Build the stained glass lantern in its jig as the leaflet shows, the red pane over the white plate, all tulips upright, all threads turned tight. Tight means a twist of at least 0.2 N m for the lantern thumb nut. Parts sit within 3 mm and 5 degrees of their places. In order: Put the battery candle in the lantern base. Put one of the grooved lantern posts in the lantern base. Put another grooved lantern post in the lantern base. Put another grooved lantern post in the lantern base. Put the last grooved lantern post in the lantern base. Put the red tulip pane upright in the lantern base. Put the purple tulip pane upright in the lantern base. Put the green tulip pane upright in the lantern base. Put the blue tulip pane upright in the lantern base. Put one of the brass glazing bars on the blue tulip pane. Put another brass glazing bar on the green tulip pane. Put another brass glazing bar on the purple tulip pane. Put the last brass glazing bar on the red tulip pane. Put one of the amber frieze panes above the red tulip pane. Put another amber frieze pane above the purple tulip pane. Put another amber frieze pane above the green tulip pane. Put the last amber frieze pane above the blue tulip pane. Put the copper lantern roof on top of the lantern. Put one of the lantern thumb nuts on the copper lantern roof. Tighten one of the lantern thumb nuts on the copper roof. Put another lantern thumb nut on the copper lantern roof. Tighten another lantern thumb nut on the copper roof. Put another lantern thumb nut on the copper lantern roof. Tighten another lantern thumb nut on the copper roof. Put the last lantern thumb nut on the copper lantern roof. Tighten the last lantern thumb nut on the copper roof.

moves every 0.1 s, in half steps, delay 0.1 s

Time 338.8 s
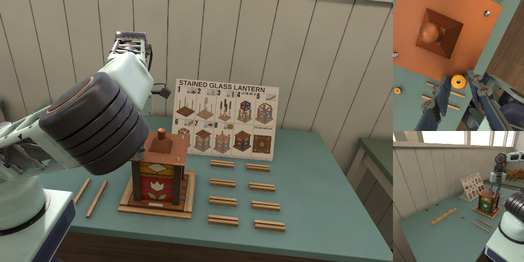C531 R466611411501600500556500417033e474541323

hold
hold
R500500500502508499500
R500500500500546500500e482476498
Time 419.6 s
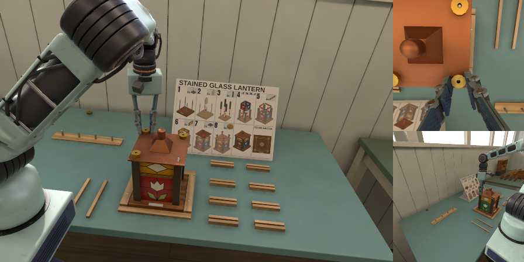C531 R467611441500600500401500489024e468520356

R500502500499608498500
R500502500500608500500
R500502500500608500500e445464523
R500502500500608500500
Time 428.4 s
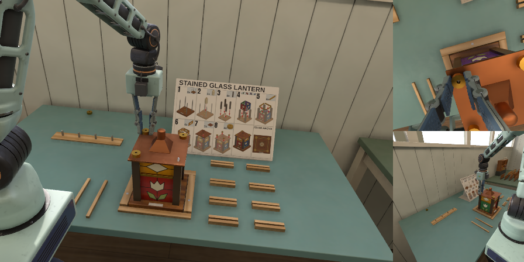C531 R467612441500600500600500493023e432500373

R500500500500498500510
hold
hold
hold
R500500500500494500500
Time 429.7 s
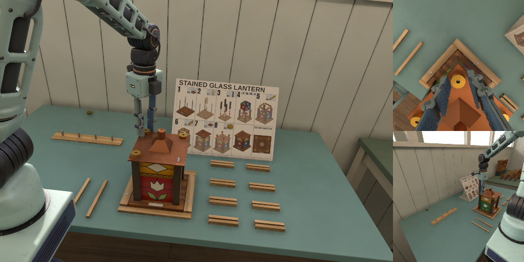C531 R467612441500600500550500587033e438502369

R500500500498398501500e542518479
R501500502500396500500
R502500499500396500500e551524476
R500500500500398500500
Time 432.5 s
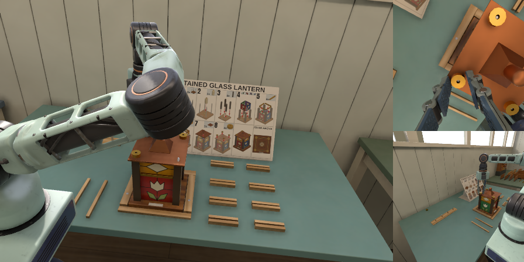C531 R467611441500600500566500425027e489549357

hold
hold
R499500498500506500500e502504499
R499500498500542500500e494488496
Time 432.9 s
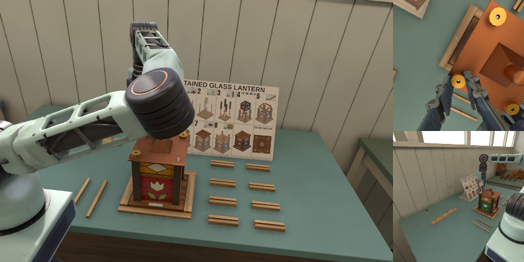C531 R467611442500600500566500425023e489549357

R500500500500582500500
R499500498500600500500
R499500498500600500500e474456492
R499500498499604498500
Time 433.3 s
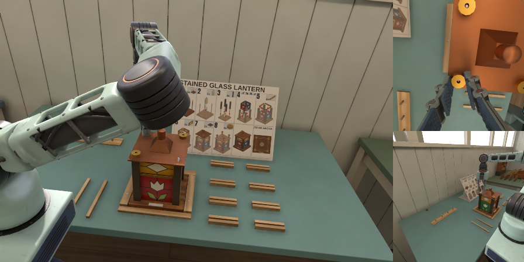C531 R467611442500600500521500402023e485543356

R499500498499602498500e470452498
R500500500499604498500
R500500500500602500500
R500500500500602500500e460452501
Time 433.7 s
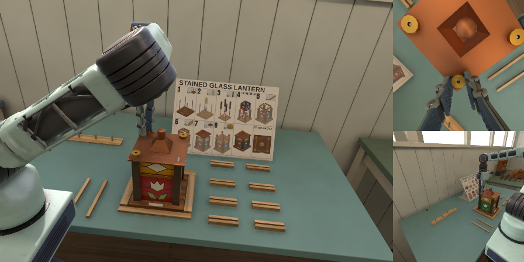C531 R467612442500600500446500416023e479532355

R500500500499602498500
R499500498499604498500e456452509
R500500500499604498500
R500502500500600500500
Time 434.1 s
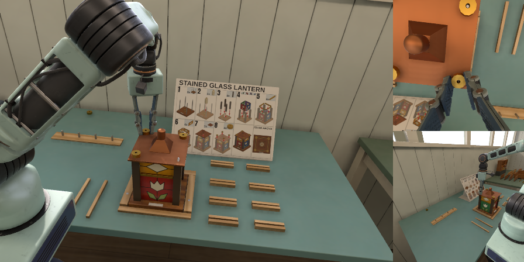C531 R467612442500600500402500479023e469522356

R500502500500600500500e448458514
R500502500499602498500
R500502500499600498500e446462521
R500502500499602498500
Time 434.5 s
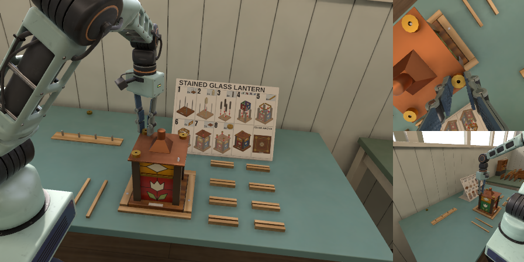C531 R467612441499600500415500553023e458512359

R500502500499602498500e447468525
R500502500499604498500
R500502500499602498500e453478523
R500502500499602498500
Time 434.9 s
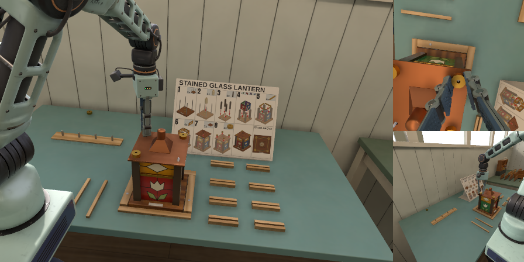C531 R467612441499600500476500597023e447505364

R500502500500604500500
R500502500500602500500e468488517
R500502500499600498500
R500502500499600498500
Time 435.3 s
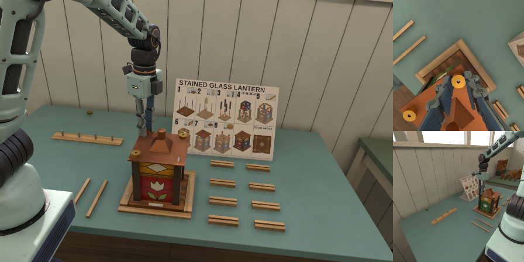C531 R467612441499600500552500585023e438502369

R500502500500602500500e481494511
R500502500500604500500
R500502500500594500500
R500500500500556500500
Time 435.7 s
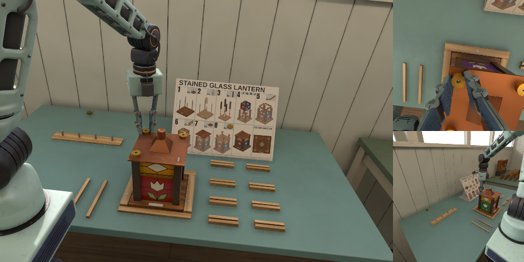C531 R467612441500600500597501524023e433501372

R500500500500518500500
hold
hold
R500500500500500500510
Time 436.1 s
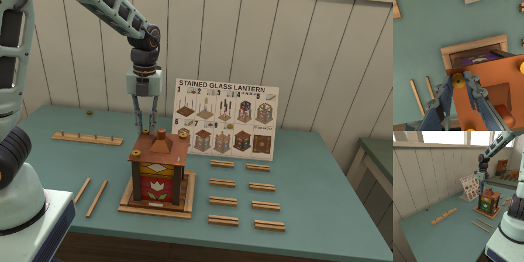C531 R467612441500600500600500499023e431500373

hold
hold
hold
R500500500500476500500e509500495
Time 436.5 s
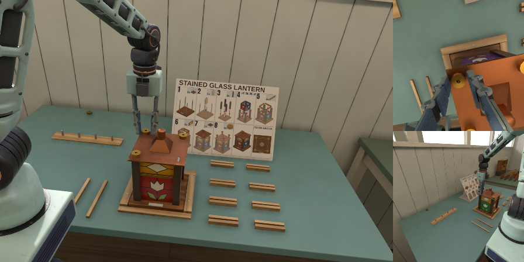C531 R467612441500600499600500499033e432500373

R500500500500436500500
R502502499500408500500
R500500500500398500500e521506487
R500500500500396500500
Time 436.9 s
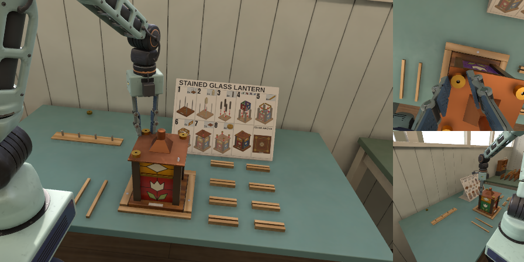C531 R467612441500600500588500548033e434500372

R502500499500396500500e526510485
R500500500498396501500
R500500500498398501500e536512481
R500500500500400500500
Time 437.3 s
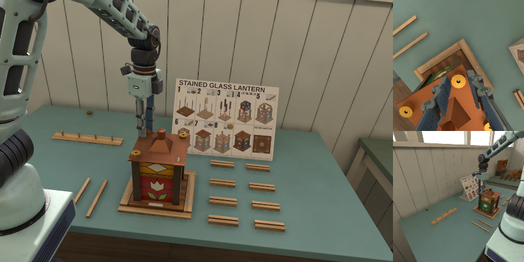C531 R467612441500600499527501596033e439502368

R499502498500398500500e542518475
R499502498500396500500
R500500500500396500500e553528475
R500500500498398501500
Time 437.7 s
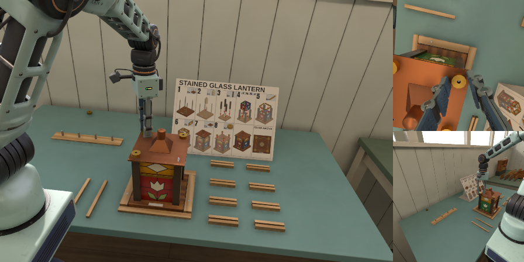C531 R467612441500600500452500587033e448506363

R500500500498396501500
R501500502498398501500e557542480
R500500500500398500500
R500502500501398502500
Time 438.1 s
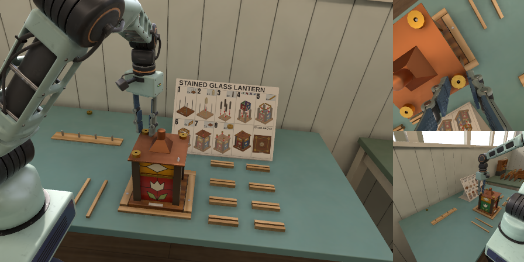C531 R467612442500600500404500527033e460514359

R500502500498398501500e553548488
R500500500498400501500
R500500500498398501500
R500500500500396500500e546550497
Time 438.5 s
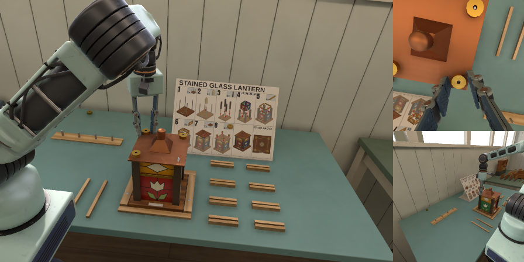C531 R467612441500600500413500451033e471524356

R500500500500398500500
R500502500500396500500
R498502501498398501500e535552505
R498500501498396501500
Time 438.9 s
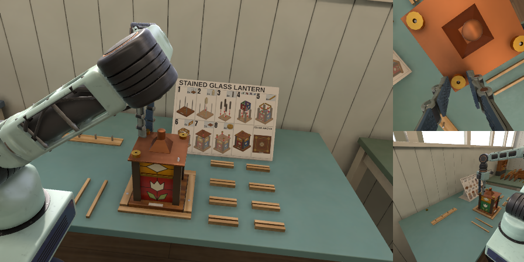C531 R467612441500600500472500404033e480535355

R500500500500396500500
R500500500500398500500e528550507
R500500500498398501500
R500500500498420501500
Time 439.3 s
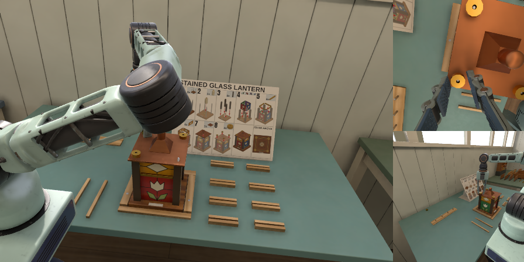C531 R467612441500600500549500413033e487546356

R500500500500464500500
hold
hold
R500500500500500500467
hold
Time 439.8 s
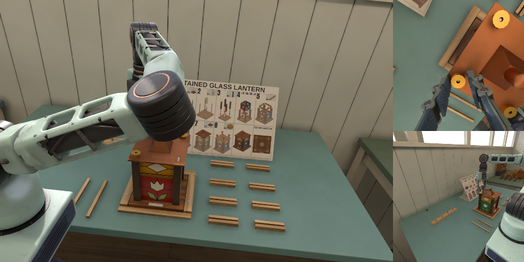C531 R468612441500600500570500428033e489550357

hold
hold
hold
hold
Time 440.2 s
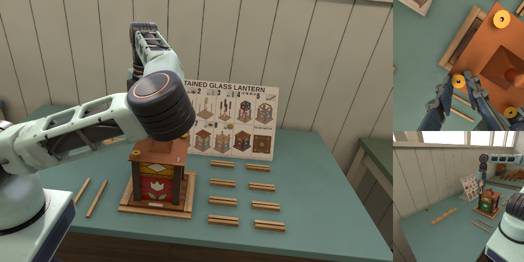C531 R467612441500600500570500429023e489550357

R500500500500508500500
R500500500500544500500e492484496
R500500500500584500500
R500500500500600500500e478458493
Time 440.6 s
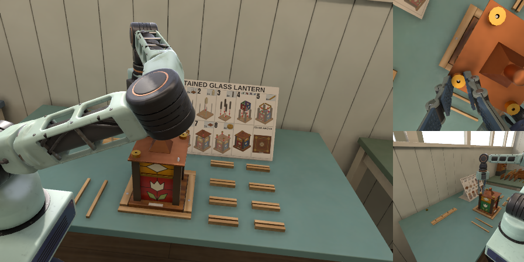C531 R467612442500600500559500419023e488549357

R500502500500602500500
R500502500500604500500
R500502500499604498500e467450497
R500502500499604498500
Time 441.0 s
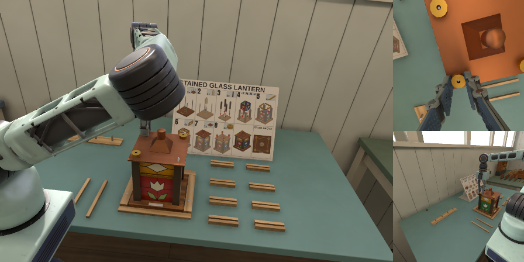C531 R467612442500600500486500401023e483538355

R500502500500602500500
R500502500500604500500e463452502
R499502498499604498500
R499502498499602498500
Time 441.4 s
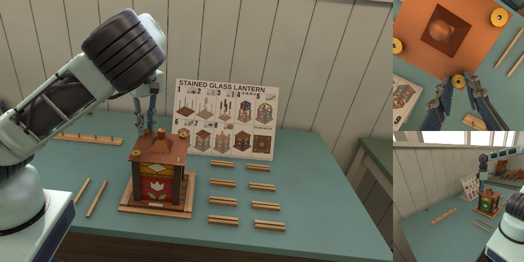C531 R467612442500600500420500440023e475528355

R500502500500604500500e453454512
R500502500500602500500
R499502498500602500500e451458517
R499502498498604501500
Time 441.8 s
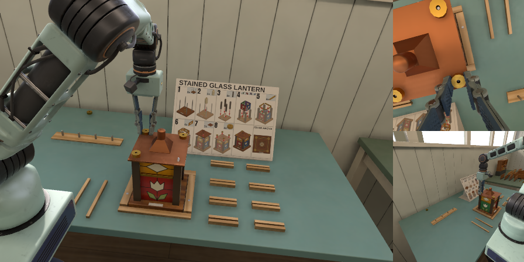C531 R467612442500600500401500514023e464517357

R500502500500604500500e446462523
R500502500499604498500
R500502500499602498500e447470525
R500502500499602498500
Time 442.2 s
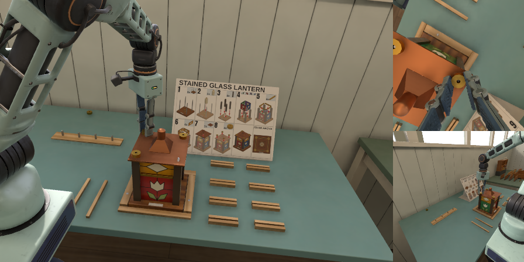C531 R467612441499600500442499581023e452508362

R500502500497602499500
R500502500497604499500e457482523
R500502500499602498500
R500502500500600500500e468486517
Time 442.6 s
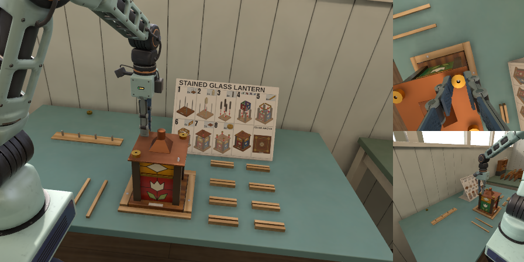C531 R467612441499600500517501599023e442503367

R500502500499602498500
R500502500499602498500e475492515
R500502500500604500500
R500502500500604500500
